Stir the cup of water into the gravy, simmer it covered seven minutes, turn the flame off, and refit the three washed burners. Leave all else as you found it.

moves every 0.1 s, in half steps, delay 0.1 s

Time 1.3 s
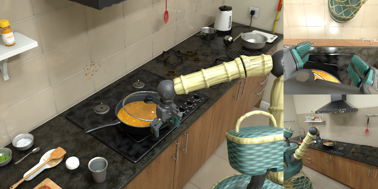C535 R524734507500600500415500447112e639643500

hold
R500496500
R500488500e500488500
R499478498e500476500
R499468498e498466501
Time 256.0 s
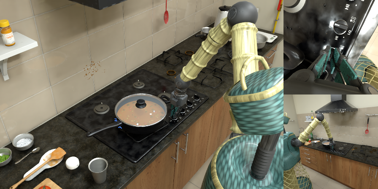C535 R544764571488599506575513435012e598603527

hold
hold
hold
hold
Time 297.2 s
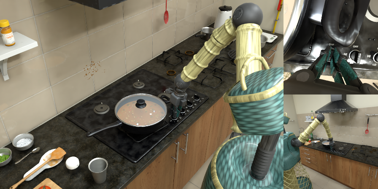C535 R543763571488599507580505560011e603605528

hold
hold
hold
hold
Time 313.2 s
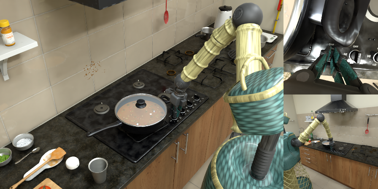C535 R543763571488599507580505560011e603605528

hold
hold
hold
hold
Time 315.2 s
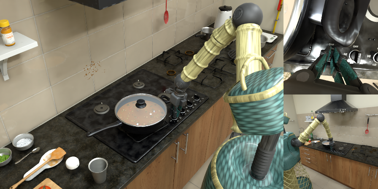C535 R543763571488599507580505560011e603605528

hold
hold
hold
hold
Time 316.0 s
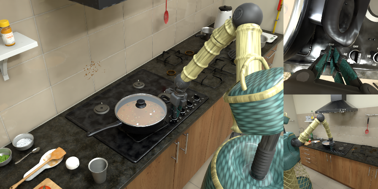C535 R543763571488599507580505560011e603605528

hold
hold
hold
hold
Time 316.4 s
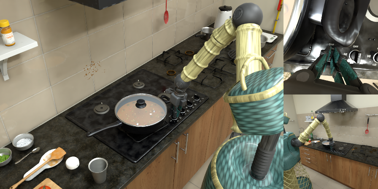C535 R543763571488599507580505560011e603605528

hold
hold
hold
hold
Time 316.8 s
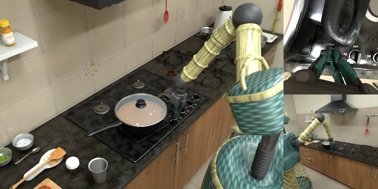C535 R543763571488599507580505560011e603605528

hold
hold
hold
hold
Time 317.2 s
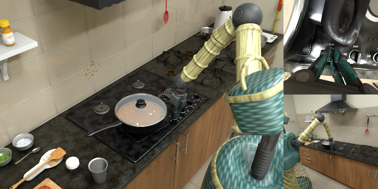C535 R543763571488599507580505560011e603605528

hold
hold
hold
hold
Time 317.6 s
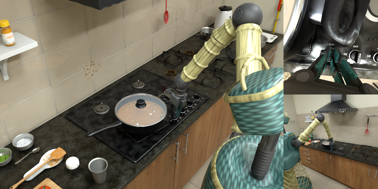C535 R543763571488599507580505560011e603605528

hold
hold
hold
hold
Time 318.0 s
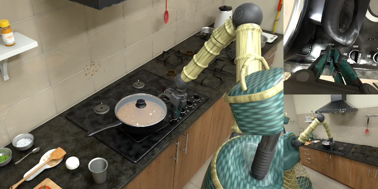C535 R543763571488599507580505560011e603605528

hold
hold
hold
hold
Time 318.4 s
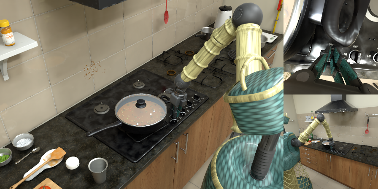C535 R543763571488599507580505560011e603605528

hold
hold
hold
hold
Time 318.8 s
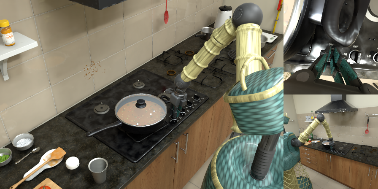C535 R543763571488599507580505560011e603605528

hold
hold
hold
hold
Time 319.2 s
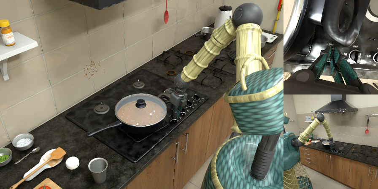C535 R543763571488599507580505560011e603605528

hold
hold
hold
hold
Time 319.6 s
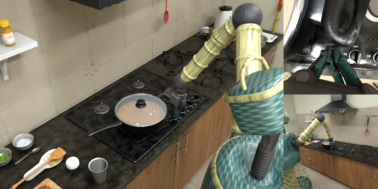C535 R543763571488599507580505560011e603605528

hold
hold
hold
hold
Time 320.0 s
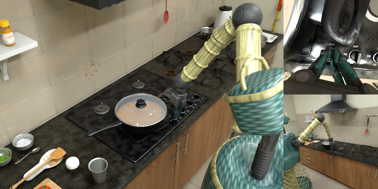C535 R543763571488599507580505560011e603605528

hold
hold
hold
hold
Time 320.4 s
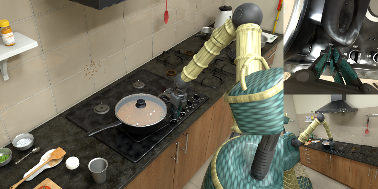C535 R543763571488599507580505560011e603605528

hold
hold
hold
hold
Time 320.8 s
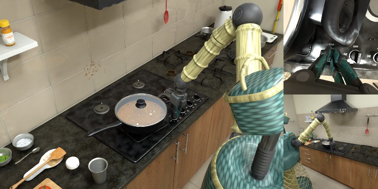C535 R543763571488599507580505560011e603605528

hold
hold
hold
hold
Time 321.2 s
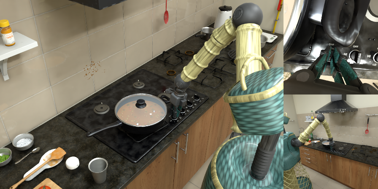C535 R543763571488599507580505560011e603605528

hold
hold
hold
hold
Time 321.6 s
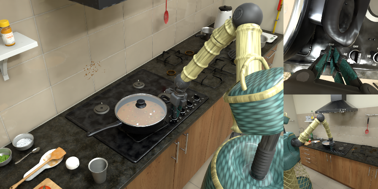C535 R543763571488599507580505560011e603605528

hold
hold
hold
hold
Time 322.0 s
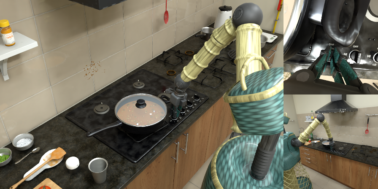C535 R543763571488599507580505560011e603605528

hold
hold
hold
hold
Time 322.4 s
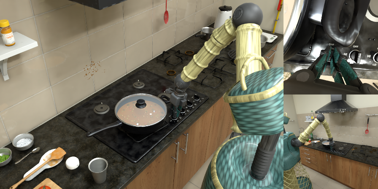C535 R543763571488599507580505560011e603605528

hold
hold
hold
hold
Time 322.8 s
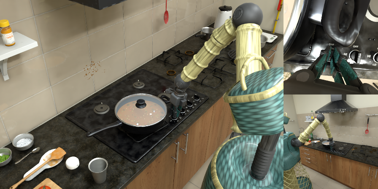C535 R543763571488599507580505560011e603605528

hold
hold
hold
hold
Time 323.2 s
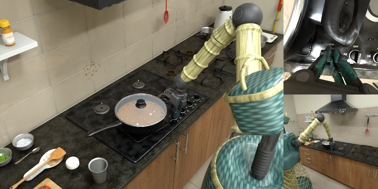C535 R543763571488599507580505560011e603605528

hold
hold
hold
hold
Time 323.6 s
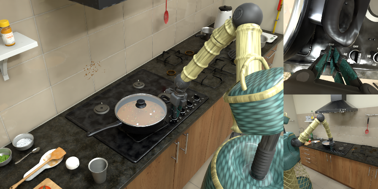C535 R543763571488599507580505560011e603605528

hold
hold
hold
hold
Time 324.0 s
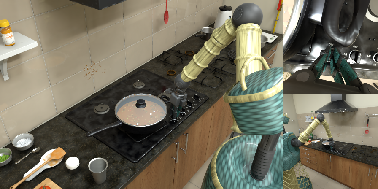C535 R543763571488599507580505560011e603605528

hold
hold
hold
hold
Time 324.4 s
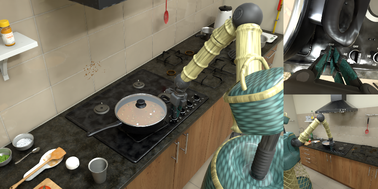C535 R543763571488599507580505560011e603605528

hold
hold
hold
hold
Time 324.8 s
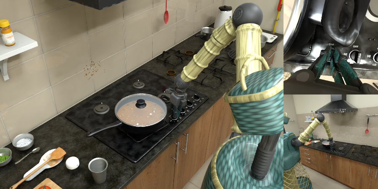C535 R543763571488599507580505560011e603605528

hold
hold
hold
hold
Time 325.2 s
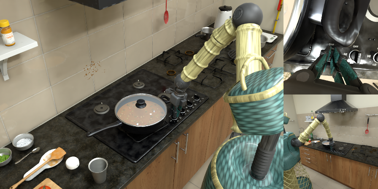C535 R543763571488599507580505560011e603605528

hold
hold
hold
hold
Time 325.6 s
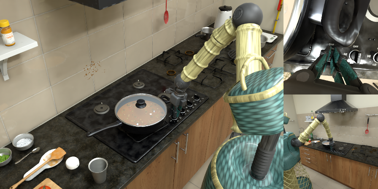C535 R543763571488599507580505560011e603605528

hold
hold
hold
hold
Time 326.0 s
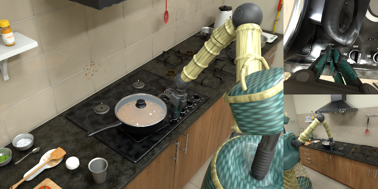C535 R543763571488599507580505560011e603605528

hold
hold
hold
hold
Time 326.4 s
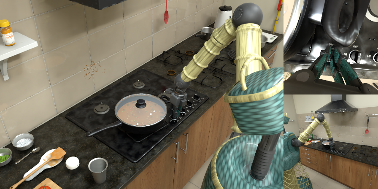C535 R543763571488599507580505560011e603605528

hold
hold
hold
hold
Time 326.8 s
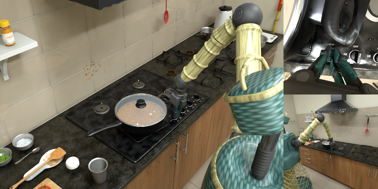C535 R543763571488599507580505560011e603605528

hold
hold
hold
hold
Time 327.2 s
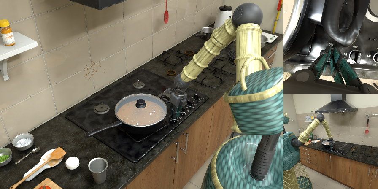C535 R543763571488599507580505560011e603605528

hold
hold
hold
hold
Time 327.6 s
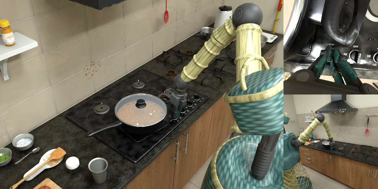C535 R543763571488599507580505560011e603605528

hold
hold
hold
hold
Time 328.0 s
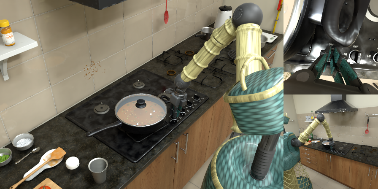C535 R543763571488599507580505560011e603605528

hold
hold
hold
hold
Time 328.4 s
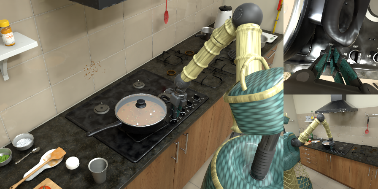C535 R543763571488599507580505560011e603605528

hold
hold
hold
hold
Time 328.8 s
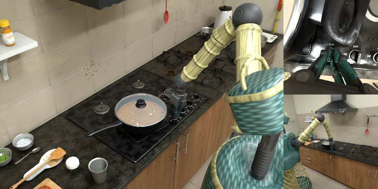C535 R543763571488599507580505560011e603605528

hold
hold
hold
hold
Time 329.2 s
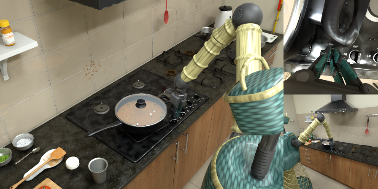C535 R543763571488599507580505560011e603605528

hold
hold
hold
hold
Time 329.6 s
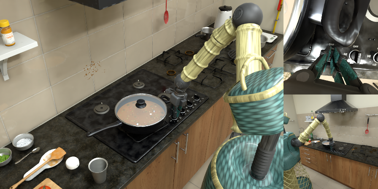C535 R543763571488599507580505560011e603605528

hold
hold
hold
hold
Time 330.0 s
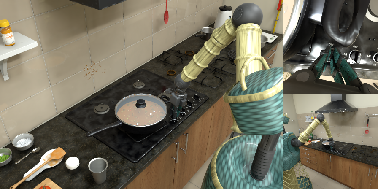C535 R543763571488599507580505560011e603605528

hold
hold
hold
hold
